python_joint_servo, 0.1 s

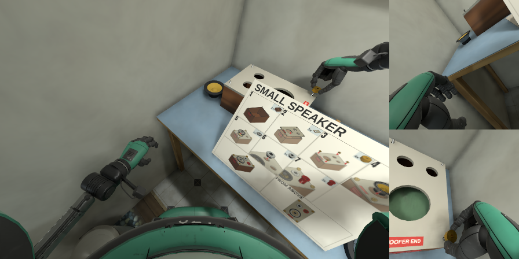R joints 112 79 -114 87 100 -46 -12, 545 -458 172, -1 -1 -100, 96 28 -1, 12, tips 15 27 124, 15 63 125, 6 45 65, -10 42 59, -21 41 53. L joints -31 33 -7 128 14 -22 7, 369 166 -6, 39 -15 -91, -84 35 -41, 46, tips 15 -17 124, 21 -77 125, 4 -77 125, -13 -77 121, -27 -79 109. Torso joints 264. Base. Head 0 50. Camera 122 -10 528, 56 1 -83, 0 -100 -1
right.servo_j([1.958, 1.375, -1.995, 1.516, 1.750, -0.801, -0.218])
right.gripper.move(0.012)
right.move_thumb(0.015, 0.027, 0.124)
right.move_index(0.015, 0.063, 0.125)
right.move_middle(0.006, 0.045, 0.065)
right.move_ring(-0.010, 0.042, 0.059)
right.move_little(-0.021, 0.041, 0.053)
left.servo_j([-0.549, 0.580, -0.127, 2.228, 0.247, -0.383, 0.131])
left.gripper.move(0.046)
left.move_thumb(0.015, -0.017, 0.124)
left.move_index(0.021, -0.077, 0.125)
left.move_middle(0.004, -0.077, 0.125)
left.move_ring(-0.013, -0.077, 0.121)
left.move_little(-0.027, -0.079, 0.109)
torso.move(0.264)
base.move(0.000, 0.000, 0.000)
head.move(-0.002, 0.872)

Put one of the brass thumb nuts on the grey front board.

right.servo_j([1.954, 1.377, -1.996, 1.520, 1.748, -0.795, -0.216])
right.gripper.move(0.000)
right.move_thumb(0.016, 0.033, 0.123)
right.move_index(0.016, 0.058, 0.124)
left.move_index(0.021, -0.078, 0.126)
left.move_middle(0.004, -0.078, 0.125)
left.move_little(-0.028, -0.079, 0.109)
